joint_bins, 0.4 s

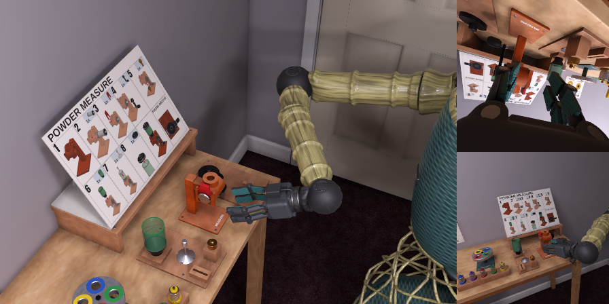R joints 79 10 90 123 9 109 -87, 645 189 119, 94 6 -34, -6 100 1, 56. Torso joints 550. Base. Camera 414 1183 1320, 18 -69 -70, -97 -25 0

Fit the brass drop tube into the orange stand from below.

126 115 130 115 131 143 134 128 128 128 128 128
